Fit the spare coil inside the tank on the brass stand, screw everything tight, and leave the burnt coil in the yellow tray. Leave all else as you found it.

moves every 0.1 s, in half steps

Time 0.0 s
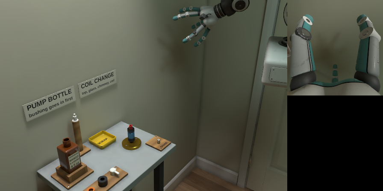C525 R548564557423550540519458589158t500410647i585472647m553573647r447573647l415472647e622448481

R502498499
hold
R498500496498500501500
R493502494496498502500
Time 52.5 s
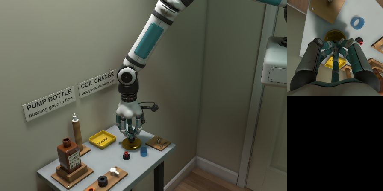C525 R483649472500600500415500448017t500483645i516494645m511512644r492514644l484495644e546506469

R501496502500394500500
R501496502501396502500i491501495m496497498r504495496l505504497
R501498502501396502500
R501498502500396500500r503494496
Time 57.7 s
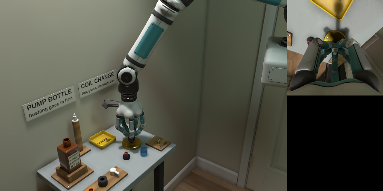C525 R483649472500600500585500553018t500483645i515495644m509513646r489514645l484494645e546506469

R500496500500396500500
R501496502500396500500i494502497
R503496501500396500500m495491494
R503496501500396500500l508504496
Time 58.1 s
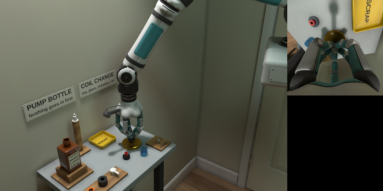C525 R483649472500600500522500598017t500483645i515495644m509513646r489513645l484494645e546506469

R503496501500396500500r506494496
R503496501500396500500
R503496501500394500500
R501496502500394500500
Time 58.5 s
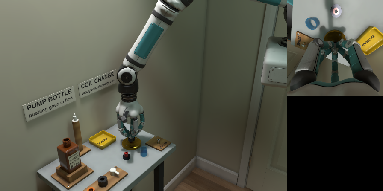C525 R483649472500600500445500584017t500483645i515495644m509513646r489513644l484494645e546506469

R501496502500396500500
R501496502500396500500i493502496m494492495r506495496l508505495
R501496502500396500500
R501496502500396500500
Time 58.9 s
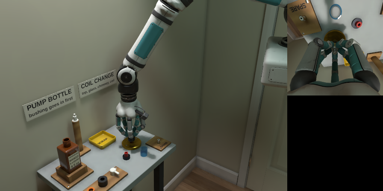C525 R483649472500600500402500520017t500482645i515495644m509513646r490513644l484494645e546506469

R501496502500396500500
R501496502501396502500
R501496502501396502500
R501496502500396500500
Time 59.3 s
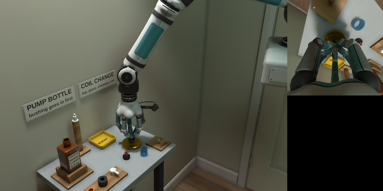C525 R483649472500600500417500444017t500483645i516495644m510513646r490513644l484494645e546506469

R501496502500396500500
R501496502500396500500
R499496503500396500500
R499496503501396502500
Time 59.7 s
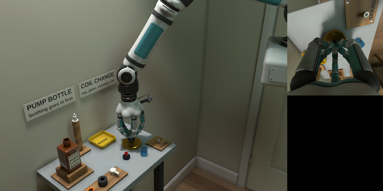C525 R483649472500600500482500402017t500483645i516495644m510513646r490513644l484494645e546506469

R501496502501396502500l506504496
R501496502501394502500
R499496503500394500500m493491494
R499496503500396500500t500503499i494502497m494493496r503496498l505503498
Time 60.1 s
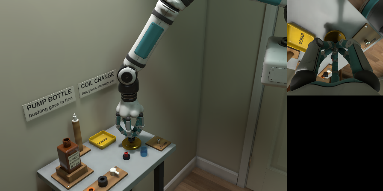C525 R483649472500600500558500418018t500483645i516495644m510513646r490514644l484495645e546506469

R500496500501396502500t500501499i498501499m498498498r501498499l502501499
R500496500501400502500t500499500i501500500m501500500r500500499l500499500
R500496500500436500500i501499500m501500500r500500499
R501498502500476500500t500499500r500500499l499500500
